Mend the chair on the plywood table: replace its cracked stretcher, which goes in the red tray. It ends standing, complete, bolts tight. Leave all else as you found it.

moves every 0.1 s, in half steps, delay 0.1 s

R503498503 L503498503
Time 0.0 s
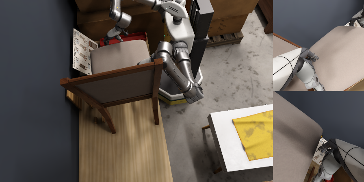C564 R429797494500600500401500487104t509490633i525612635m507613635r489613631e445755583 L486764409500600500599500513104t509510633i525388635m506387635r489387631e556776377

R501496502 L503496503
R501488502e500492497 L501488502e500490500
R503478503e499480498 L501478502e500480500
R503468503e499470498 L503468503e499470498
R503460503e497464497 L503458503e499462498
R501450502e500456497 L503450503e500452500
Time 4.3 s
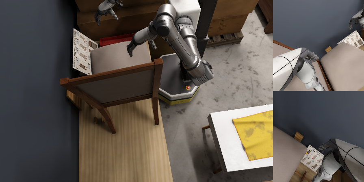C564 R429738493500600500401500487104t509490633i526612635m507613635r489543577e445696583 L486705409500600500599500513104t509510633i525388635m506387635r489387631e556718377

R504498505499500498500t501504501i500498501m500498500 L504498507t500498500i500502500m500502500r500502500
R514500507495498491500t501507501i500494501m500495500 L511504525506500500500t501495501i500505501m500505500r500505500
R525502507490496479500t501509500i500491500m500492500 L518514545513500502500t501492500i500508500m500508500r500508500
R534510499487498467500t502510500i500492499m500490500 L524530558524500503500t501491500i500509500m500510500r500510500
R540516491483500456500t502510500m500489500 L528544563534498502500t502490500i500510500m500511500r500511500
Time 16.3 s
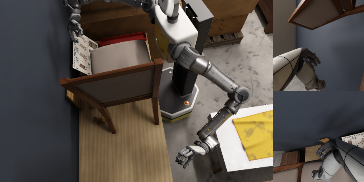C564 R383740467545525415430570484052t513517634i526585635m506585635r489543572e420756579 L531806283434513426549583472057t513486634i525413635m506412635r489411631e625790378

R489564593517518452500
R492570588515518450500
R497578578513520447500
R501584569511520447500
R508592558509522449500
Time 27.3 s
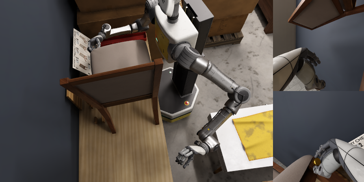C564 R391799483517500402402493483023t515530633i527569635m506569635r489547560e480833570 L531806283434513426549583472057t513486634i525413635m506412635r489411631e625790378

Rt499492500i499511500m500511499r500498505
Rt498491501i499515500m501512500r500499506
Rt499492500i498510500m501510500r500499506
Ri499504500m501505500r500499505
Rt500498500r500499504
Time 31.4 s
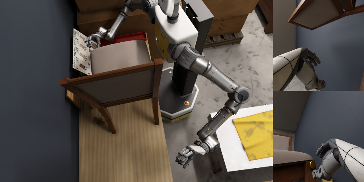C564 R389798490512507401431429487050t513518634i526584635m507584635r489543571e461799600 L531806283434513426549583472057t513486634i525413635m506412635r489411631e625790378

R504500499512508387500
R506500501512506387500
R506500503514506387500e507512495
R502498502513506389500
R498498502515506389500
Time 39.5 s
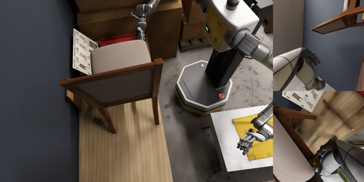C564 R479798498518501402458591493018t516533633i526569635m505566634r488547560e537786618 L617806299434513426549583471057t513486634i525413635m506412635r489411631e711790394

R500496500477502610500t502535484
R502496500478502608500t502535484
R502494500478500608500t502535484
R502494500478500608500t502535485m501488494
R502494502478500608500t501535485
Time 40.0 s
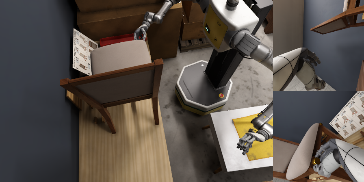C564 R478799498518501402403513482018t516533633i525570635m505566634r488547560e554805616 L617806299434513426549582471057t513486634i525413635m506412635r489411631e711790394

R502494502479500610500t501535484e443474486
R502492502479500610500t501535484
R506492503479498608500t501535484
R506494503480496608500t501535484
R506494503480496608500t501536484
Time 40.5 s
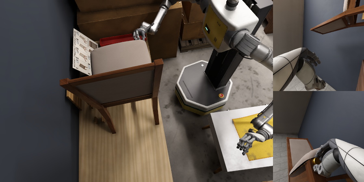C564 R478799498516501401437424489018t516533634i526569635m506566634r488547560e543803610 L617806299434513426549582471057t513486634i525413635m506412635r489411631e711790394

R506494503480496608500t501536484m500488495
R506494503482498607500t501536484
R506494503482498607500t501536484
R506496503482498607500t501536484
R506496503482496609500t501536484
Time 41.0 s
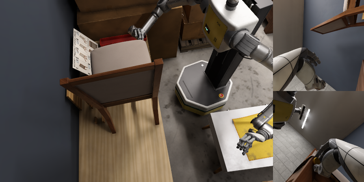C564 R478798498516500401529404505018t516533634i526569635m506566634r488547560e528806593 L617806299434513426549582471057t513486634i525413635m506412635r489411631e711790394

R506498501484498609500t501536484
R506498501484498609500t501536484m500489495e456454482
R506498501484498607500t501536484
R504498501484498607500t501536484
R504500501484500609500t501536484
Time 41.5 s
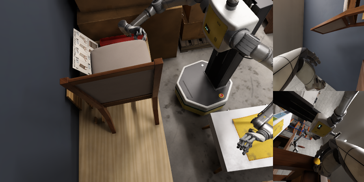C564 R478798498517499401595472517018t516533634i526569635m506566634r488547560e516796585 L617806299434513426549583471057t513486634i525413635m506412635r489411631e711790394

R504500501482500609500t501536484
R502500500482500609500t500535484
R502500500484500609500t500536484
R500500500484500609500t500535484
R500500502482500609500t500535485
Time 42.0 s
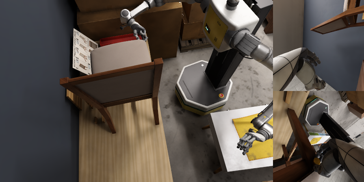C564 R479798498518500402574566513018t516533634i526569635m506566634r488547560e518788596 L617806299434513426549583471057t513486634i525413635m506412635r489411631e711790394

R500500500482500607500t500535485
R498498500482502607500t500535485
R498498500480502608500t500535485
R498498500480500608500t500535485
R498498500480500606500t500535485
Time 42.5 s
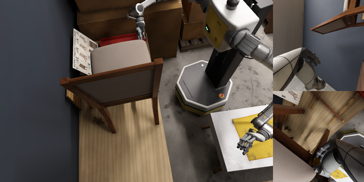C564 R479798498518500402486599498018t516533634i526569635m506566634r488547560e532791610 L617806299434513426549583471057t513486634i525413635m506412635r489411631e711790394

R500496500480500606500t500535485
R500496500480502606500t500535485
R500494500480502602500t500535485
R502496500481500596500t500535485
R502496500483500584500t500535485
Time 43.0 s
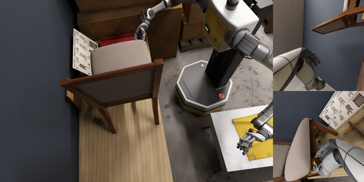C564 R479799498518501402411543484018t516533634i526569635m506567634r488547560e553812609 L617806299434513426549582471057t513486634i525413635m506412635r489411631e711790394

R502494500485500569500t500535485
R502494500488500543500t500535485
R504494503493500519500t499535485 L502498502
R504494503t499535485
Rt499535485
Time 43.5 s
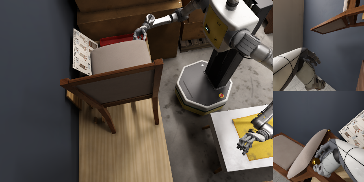C564 R478799498517501401402493483019t516533634i526569635m506567634r488547560e566832589 L617806299434513426549583471057t513486634i525413635m506412635r489411631e711790394

Rt499532487i497481493m500489495
Rt499515495i499491497m500495498
Rt500499500i500501500m500500501
Rm500501500
hold
Rt500500499i500501500m500499499
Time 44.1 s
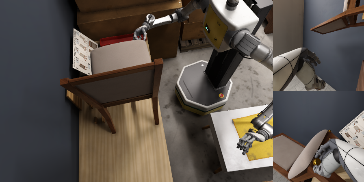C564 R478798498517500402402492483023t515531634i526570635m506570635r488547560e566832589 L617806299434513426549583471057t513486634i525413635m506412635r489411631e711790394

Rt500499500i500502500m500499499
Rt499494500i500506500m500503499r500499502
Rt498491500i500509500m501509499r500498505
Rt498490500i500511500m501514500r500499506
Rt499492500i500508500m500511501r501499506
Rm500504501r501499505
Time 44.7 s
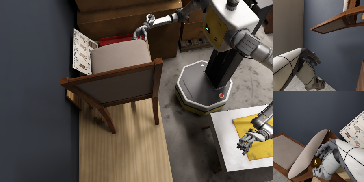C564 R479798498517500402402492483041t514522634i526579635m507580634r489545565e566832589 L617806299434513426549583471057t513486634i525413635m506412635r489411631e711790394

Rr500498504
R501500506r500499503
R500500512
R496498528
R494498546500500498500
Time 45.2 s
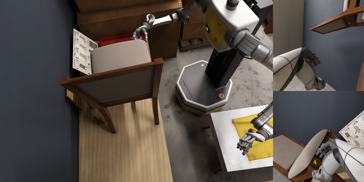C564 R479798499517500402402493483050t513518634i526584635m507584635r489543571e566832589 L617806299434513426549583471057t513486634i525413635m506412635r489411631e711790394

R495498540506502473500
R499498520514504437500
R501496504520506412500
R502496502519506402500
R500496502520506396500
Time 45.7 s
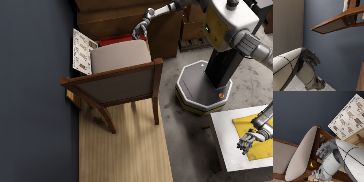C564 R478798505516502401406531486050t513518634i526584635m507584635r489544571e559814610 L617806299434513426549583471057t513486634i525413635m506412635r489411631e711790394

R499498504521506390500
R499498504519506388500
R502498502519506388500
R502496500519506388500
R502496500517506385500
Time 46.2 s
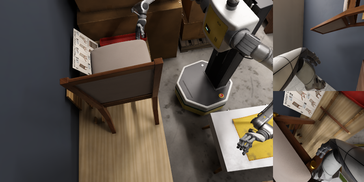C564 R477798505512504401474597500050t513518634i526584635m507584635r489544571e537784618 L617806299434513426549583471057t513486634i525413635m506412635r489411631e711790394

R502496500515506385500
R502496500513504387500
R502496498513504389500
R503498496513506387500
R503498496511506386500
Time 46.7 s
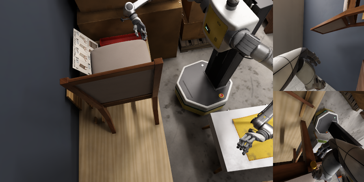C564 R477798506510506401570571512050t513518634i526584635m507584635r489544571e521781605 L617806299434513426549583471057t513486634i525413635m506412635r489411631e711790394

R502498498509506386500
R502498498509506386500
R502498498509508386500
R504498499509508386500
R504500499509508386500
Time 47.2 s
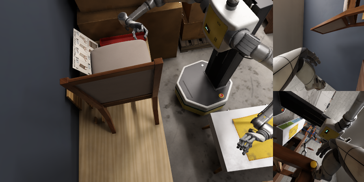C564 R477798506511508401597476508050t513518634i526584635m507584635r489544571e518790595 L617806299434513426549583471057t513486634i525413635m506412635r489411631e711790394

R502498500509510386500
R502500500509510386500
R502500500507510386500
R502500500507510386500
R502498500509512386500
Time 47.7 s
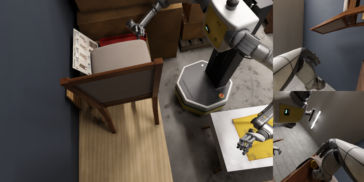C564 R477798505512508401529405495050t513518634i526584635m507584635r489544571e529799601 L617806299434513426549583471057t513486634i525413635m506412635r489411631e711790394

R502498500509512386500e566488567
R502500502509510386500
R502500502511510386500
R502500500511510388500
R502500500511510390500
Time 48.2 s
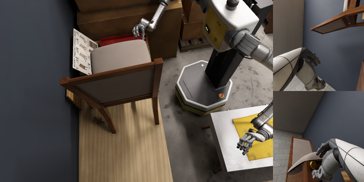C564 R477798506512506401434426487050t513518634i526584635m507584635r489544571e545795618 L617806299434513426549583471057t513486634i525413635m506412635r489411631e711791394

R506500499512506395500
R508500499512504393500e574592472
R506500503513506389500e541572465
R499500506515508387500
R497498504515506387500
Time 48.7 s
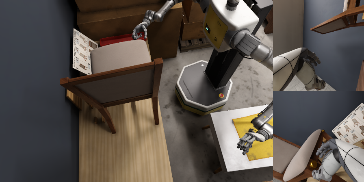C564 R478798505513505401402517488050t513518634i526584635m507584635r489544571e560806618 L617806299434513426549583471057t513486634i525413635m506412635r489411631e711790394

R498500502515504387500
R500500502515504387500
R502500500515502387500
R502498502515500387500
R500496502515498387500
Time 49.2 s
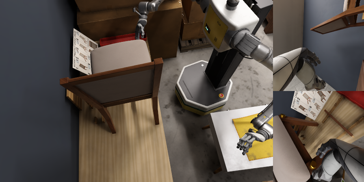C564 R477798505512503401464593498050t513518634i526584635m507584635r489544571e542789619 L617806299434513426549583471057t513486634i525413635m506412635r489411631e711790394

R500498502515498387500e418468449
R500498500513496387500
R500498500512492395500
R500496500507492432500
R500496500501496474500
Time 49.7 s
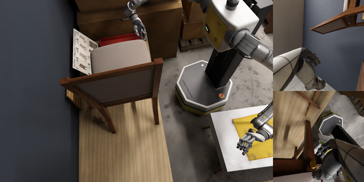C564 R477798506516501401559580510050t513518634i526584635m507584635r489544571e524782607 L617806299434513426549583471057t513486634i525413635m506412635r489411631e711790394

R502498500
R502498500500500500500
R500500500
R498500498t500501500i500499500m500498500
R500502486t501505500i500495500m500495500
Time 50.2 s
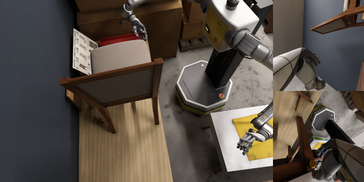C564 R478798505517500402568572512050t513518634i526584635m507584635r489544571e521782605 L617806299434513426549583471057t513486634i525413635m506412635r489411631e711790394

R503502474t501508500i500492500m500492500
R504500470t502510501i500490500m500490500
R503500474t502510501i500489500m500489500
R502500482t501509500i500489500m500489500
R504500488500500498500t501504500i500495500m500495500
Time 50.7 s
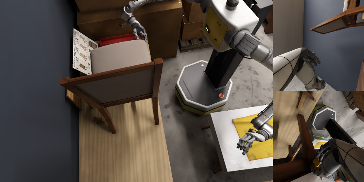C564 R478799500518500402568572512028t515528634i526573635m507572635r489544571e519783602 L617806299434513426549583471057t513486634i525413635m506412635r489411631e711790394

Rt500499500m500501500
R501498496500500500500t501514496i498494498m500493497r500500499
R500498498t503529489i498487495m499486493r500500497
Rt504533486i497484494m499482492
Rt503530488i498486495m499483493r500500497
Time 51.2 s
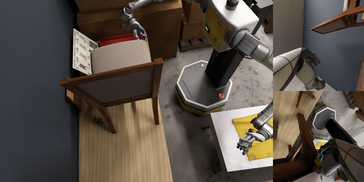C564 R478799498518500402569572513020t516532634i526567635m507569635r489544570e518783600 L617806299434513426549583471057t513486634i525413635m506412635r489411631e711790394

Rt502525491i498488496m499486494r500500497
Rt502525491r500500497
R502498500499500504500t502525491r500500497
R502498500495500520500t502525491m500486494r500501497
R502498500492500541500t502525491r500501497
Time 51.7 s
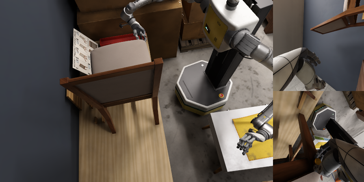C564 R478799498518500402567573512019t516533634i526567635m506569635r489544565e519783601 L617806299434513426549583471057t513486634i525413635m506412635r489411631e711790394

R504500501487500571500t502525491r500501497
R502500502483500597500t502529489i497487495m500484493r500501498e552520545
R502500502481500610500t503533486i497485494m500482492
R502500502481500614500t504536484i497484494m500481491r500502499
R502502502479500614500t503537484
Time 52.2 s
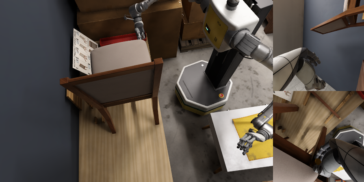C564 R478799498518500402497600500018t516532634i526566634m506568635r489545561e529787610 L617806299434513426549583471057t513486634i525413635m506412635r489411631e711790394

R502502500479502614500t503537483
R502502500479502614500t503537484e593592502
R502502500479502614500t503537484m499482492
R502502500479500612500t503537484
R502502500479500610500t503537484
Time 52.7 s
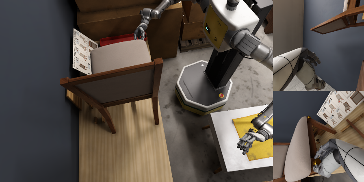C564 R478798498519501402414548484018t516532634i526565635m507568635r489547560e550805614 L617806299434513426549583471057t513486634i525413635m506412635r489411631e711791394

R502504498479500600500t503537483
R498504498482502586500t503536484i497486495e448410540
R496504501485504583500t503536484
R496504503484502593500t503537484m498483492
R496504501480500606500t504537484
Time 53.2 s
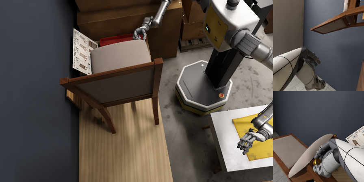C564 R478798498517501402408464484018t515531634i527565635m507567635r489547560e546795619 L617806299434513426549583471057t513486634i525413635m506412635r489411631e711790394

R498504500481498612500t504537484i496486494
R498504500481498614500t504536484
R496504499479498612500t504535485
R496502499479498612500t504536485i497484494
R494502499481500612500t504536484i497484493
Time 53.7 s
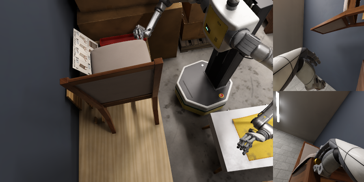C564 R479798498517500402482402497018t516532634i525566635m505567635r489547560e533800604 L617806299434513426549583471057t513486634i525413635m506412635r489411631e711790394

R494500499481500614500t504536484m501482491
R494498499481498614500t504536484i497483493
R494498499481498614500t504536484e440460452
R496498499481498614500t504536484
R498496502481500614500t504535485
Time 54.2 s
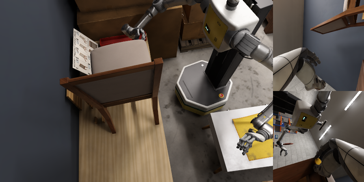C564 R478799498517500402574434513019t516532634i525566635m508568635r489547560e519799588 L617806299434513426549583471057t513486634i525413635m506412635r489411631e711790394

R498496502481500614500t504536485
R498496502483500615500t504535484e483448522
R498496502483500615500t504536485
R500496502483500615500t504535485
R500496502481500614500t504536485
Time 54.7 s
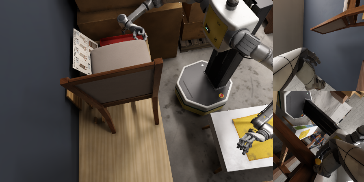C564 R478799498517499402593532516019t516532634i525566635m508568635r489547560e514787591 L617806299434513426549583471057t513486634i525413635m506412635r489411631e711790394

R502498502481500612500t504536485e533488555
R502498502481500612500t504536485
R502498502481500612500t504536485m498481491
R502498502481500612500t504536484i498484494
R504498503481500612500t504536484
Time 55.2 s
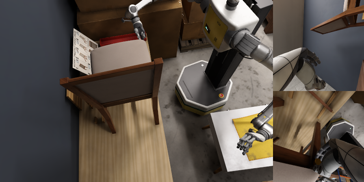C564 R477799498518500402520598503018t516532634i525566635m507568635r489547560e523784606 L617806299434513426549583471057t513486634i525413635m506412635r489411631e711790394

R504500503481500612500t504536484
R504500503481502612500t504536484
R504502503479502612500t504536484
R504502501477500610500t504536484
R504502501480500604500t504536485
